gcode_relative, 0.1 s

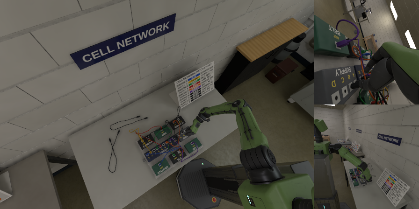R 186 -448 944, 64 -3 -76, 43 84 33, 11, tips 15 28 125, 16 65 126, 6 43 74, -10 40 65. Base. Camera 505 -210 2116, -11 -41 -91, -98 22 2

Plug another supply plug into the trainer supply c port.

G91 G1 X-0.5 Y1.2 Z4.0 A3.8 B1.0 C-0.8 S14.3
